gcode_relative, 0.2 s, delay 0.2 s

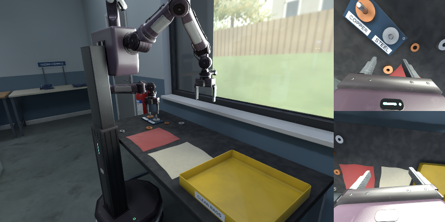R 326 -480 277, 0 0 -100, 0 -100 0, 110. L 306 5 105, 0 0 -100, 47 -88 0, 73. Base. Camera -572 -1106 526, 65 70 -28, 72 -69 -5

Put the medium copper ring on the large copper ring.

T2 G91 G1 X-16.5 Y-9.1 Z-0.4 A0.1 B0.0 C8.1 S73.3
